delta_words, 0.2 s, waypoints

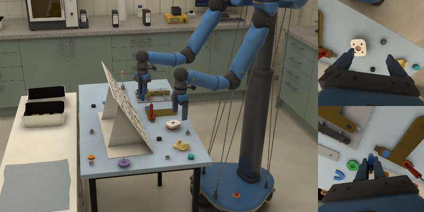R -95 966 2261, 0 100 1, 75 0 -66, 19. L 111 959 1950, 0 100 0, 43 0 -90, 94. Base. Camera 1065, 0 42 91, 100 0 0

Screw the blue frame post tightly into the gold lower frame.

R right 21 up 1 near 31 ccw 13 close 19 L right 0 B500500500
